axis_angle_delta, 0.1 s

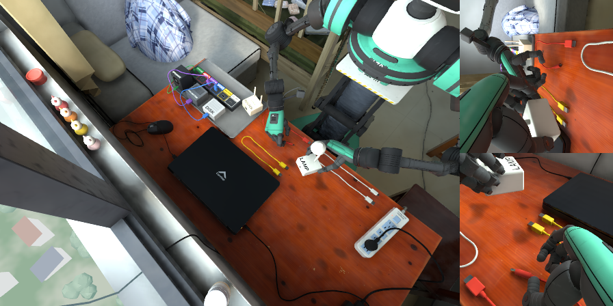R 457 -84 27, -18 47 -86, 93 36 0, 13, tips 17 27 106, 17 67 108, 6 43 74, -10 40 66, -22 39 59. L 496 65 113, 60 -30 -74, 46 89 1, 55, tips 15 -13 124, 22 -83 125, 4 -84 125, -13 -80 122, -27 -78 109. Base. Camera 910 81 878, -27 -31 -91, -71 71 -3

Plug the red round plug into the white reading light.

right position: -0.6 1.3 -1.4; gripper: 1.2; thumb: 0.0 0.0 0.0; index: 0.0 0.0 0.0; middle: 0.0 0.0 0.0; ring: 0.0 0.0 0.0; little: 0.0 0.0 0.0
left position: 0.0 0.0 0.1; rotation: -0.54 -0.84 0.00 0.2; gripper: 4.1; thumb: 0.5 -5.7 -2.5; index: -0.1 3.4 -0.9; middle: 0.0 2.1 -0.6; ring: 0.1 0.9 -0.1; little: 0.0 0.0 0.0
